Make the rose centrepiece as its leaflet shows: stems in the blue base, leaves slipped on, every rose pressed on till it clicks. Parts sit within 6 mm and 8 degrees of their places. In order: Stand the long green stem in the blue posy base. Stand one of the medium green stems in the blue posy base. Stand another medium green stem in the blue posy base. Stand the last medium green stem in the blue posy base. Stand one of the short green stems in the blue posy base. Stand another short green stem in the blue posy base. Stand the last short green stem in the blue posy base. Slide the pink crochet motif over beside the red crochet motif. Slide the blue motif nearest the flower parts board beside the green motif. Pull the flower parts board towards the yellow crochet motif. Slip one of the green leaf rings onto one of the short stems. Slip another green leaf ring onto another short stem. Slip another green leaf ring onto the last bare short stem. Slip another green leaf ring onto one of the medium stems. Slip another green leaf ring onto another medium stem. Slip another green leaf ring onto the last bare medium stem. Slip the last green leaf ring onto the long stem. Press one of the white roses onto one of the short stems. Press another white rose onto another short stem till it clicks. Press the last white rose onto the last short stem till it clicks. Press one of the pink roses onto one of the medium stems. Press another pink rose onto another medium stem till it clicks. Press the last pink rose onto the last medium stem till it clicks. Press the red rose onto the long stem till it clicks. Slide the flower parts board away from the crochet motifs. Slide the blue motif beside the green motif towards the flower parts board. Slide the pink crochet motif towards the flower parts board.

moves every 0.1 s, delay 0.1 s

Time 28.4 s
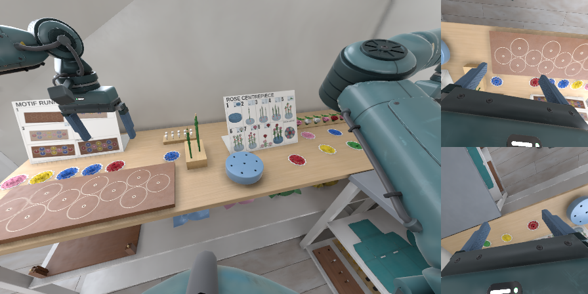C538 R624554335500600500400500491110e553514312 L424558336499600501400499491110e385513272 E495537

hold
B501502503
B504507510
B507513520
B511520531
B514526539
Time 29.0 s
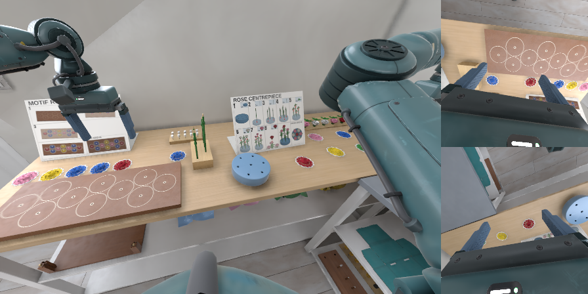C538 R624554335500600500400500491110e553514312 L424558336499600501400499491110e385513272 E495537

B516530545
B517533550
B518535553
B518536554
B518534551
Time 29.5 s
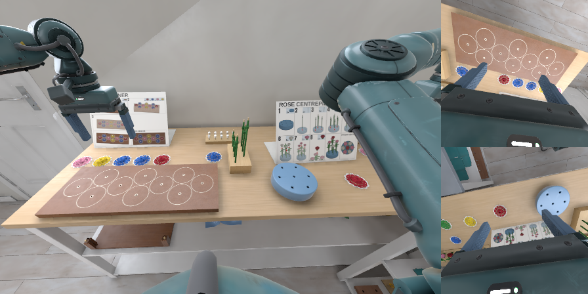C538 R624554335500600499400500491110e553514312 L424558336499600501400499491110e385513272 E495537

B517531548
B515527542
B512523535
B509517526
B505510516
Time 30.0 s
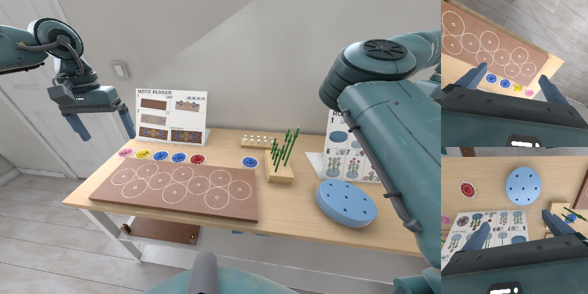C538 R624554335500600499400500491110e554514312 L424558336500600501400500491110e385513272 E495537

hold
hold
hold
hold
hold
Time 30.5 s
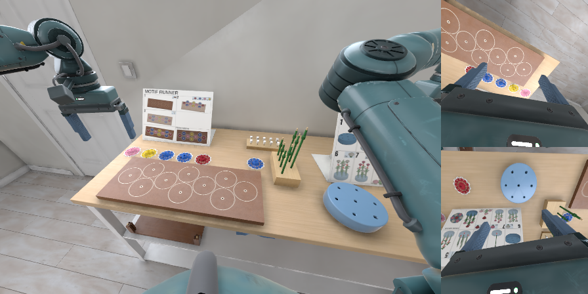C538 R624554335500600500400500491110e553514312 L424558336499600501400499491110e385513272 E495537

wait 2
E497499
E479496
E449490
E415483
E392478
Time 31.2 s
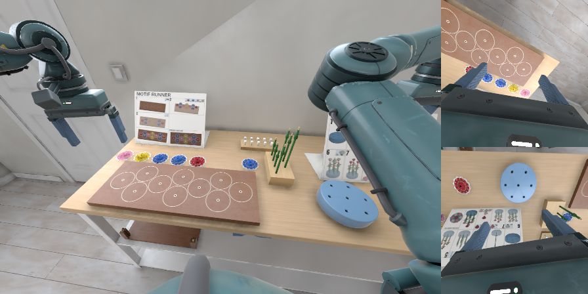C536 R610555349500600500402500479110e543514318 L412558326499600500402499479110e381514258 E488536

E387477
E401480
E432487
hold
hold
